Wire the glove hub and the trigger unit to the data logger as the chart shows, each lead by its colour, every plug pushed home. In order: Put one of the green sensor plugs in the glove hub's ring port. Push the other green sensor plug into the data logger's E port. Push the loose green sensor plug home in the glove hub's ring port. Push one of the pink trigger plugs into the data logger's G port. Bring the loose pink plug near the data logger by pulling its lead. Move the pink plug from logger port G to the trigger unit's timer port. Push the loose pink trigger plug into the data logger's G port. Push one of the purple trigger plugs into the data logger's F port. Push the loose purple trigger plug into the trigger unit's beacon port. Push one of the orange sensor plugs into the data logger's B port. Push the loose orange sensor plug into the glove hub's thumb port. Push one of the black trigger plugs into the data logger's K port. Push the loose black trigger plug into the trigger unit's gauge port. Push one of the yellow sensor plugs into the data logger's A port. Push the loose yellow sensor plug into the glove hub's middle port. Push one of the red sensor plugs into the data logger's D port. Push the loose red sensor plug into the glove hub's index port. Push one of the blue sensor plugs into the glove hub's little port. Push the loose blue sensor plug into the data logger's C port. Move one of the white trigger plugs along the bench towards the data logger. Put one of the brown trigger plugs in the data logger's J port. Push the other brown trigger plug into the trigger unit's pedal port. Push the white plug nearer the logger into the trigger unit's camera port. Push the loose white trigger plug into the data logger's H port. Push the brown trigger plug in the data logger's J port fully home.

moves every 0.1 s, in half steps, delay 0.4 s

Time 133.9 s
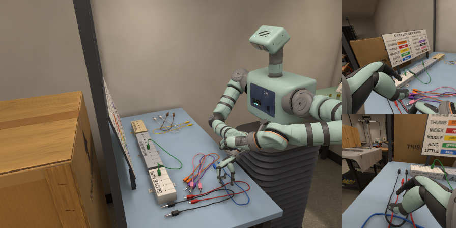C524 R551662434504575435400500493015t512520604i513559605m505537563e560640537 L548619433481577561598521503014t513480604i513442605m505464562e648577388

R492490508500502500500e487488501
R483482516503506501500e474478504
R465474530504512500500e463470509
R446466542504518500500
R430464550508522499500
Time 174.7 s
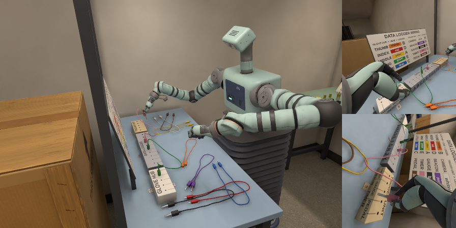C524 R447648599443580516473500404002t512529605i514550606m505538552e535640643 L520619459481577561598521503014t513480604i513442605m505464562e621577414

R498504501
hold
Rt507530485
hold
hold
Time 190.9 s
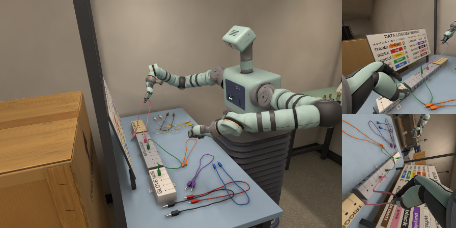C524 R457617573451587493514500401000t512534604i514541605m505537554e518612645 L520619459481577561598521503014t513480604i513442605m505464562e621577414

R501440480
R504440479
R516448481
R527456480
R542468481
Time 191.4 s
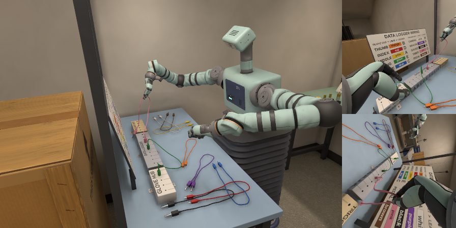C524 R457608570451587493514500401000t512534604i514541605m506537554e513604642 L520619459481577561598521503014t513480604i513442605m505464562e621577414

R554478480
R557486476e500498500
R557494475
R556502473
R555508471
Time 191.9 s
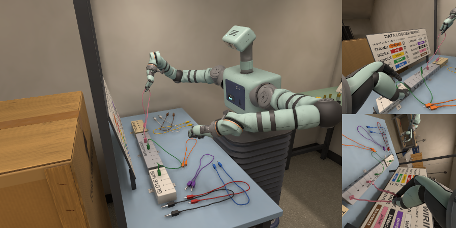C524 R464597564451587493514500401000t512534604i514541605m506537554e512597641 L520619459481577561598521503014t513480604i513442605m505464562e621577414

R555510471
R554510469
R548510465
R542508461
R530504453
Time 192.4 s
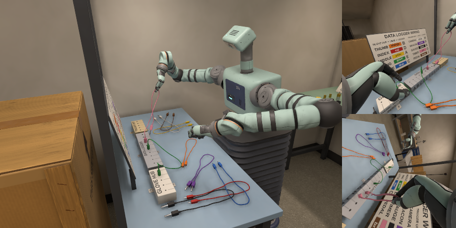C524 R479597556450587493514500401000t512534604i514541605m505537554e511597640 L520619459481577561598521503014t513480604i513442605m505464562e621577413

R518502445e473504446
R512500441e473506440
R512498439
R511498442
R510500446
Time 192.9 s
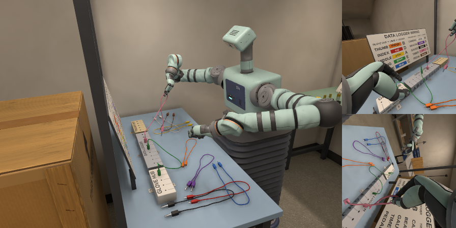C524 R489600544451587493514500401000t512534604i514541605m505537554e506596631 L520619459481577561598521503014t513480604i513442605m505464562e621577413

R509498459
R507498475
R504498490
hold
hold
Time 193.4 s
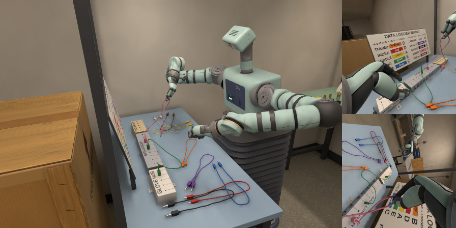C524 R492601527451587493514501401000t512534604i514541605m505537554e501595617 L520619459481577561598521503014t513480604i513442605m505464562e621577414

hold
hold
hold
hold
hold
